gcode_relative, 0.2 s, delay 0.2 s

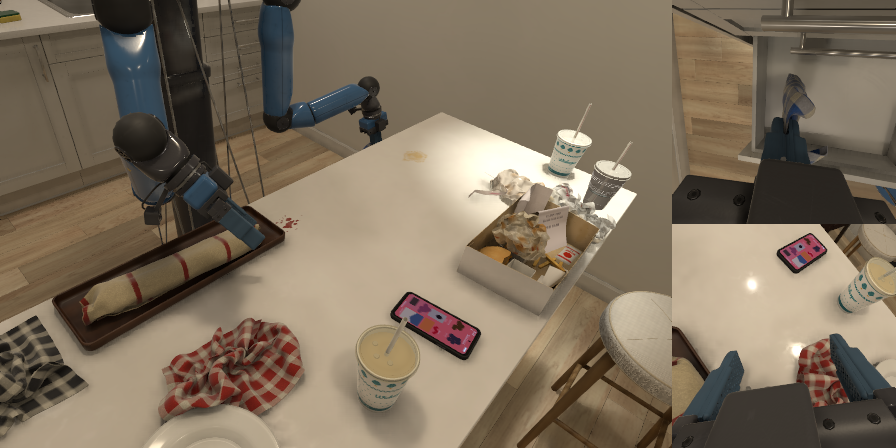R 580 -299 1073, 61 42 -67, 78 -46 42, 94. L 247 539 800, 19 19 -96, -12 -97 -22, 4. Base. Camera 1043 -650 1560, -49 61 -63, 73 67 9

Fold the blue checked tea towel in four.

T2 G91 G1 X-0.5 Y-3.0 Z4.0 A0.1 B-0.1 C0.0 S2.2
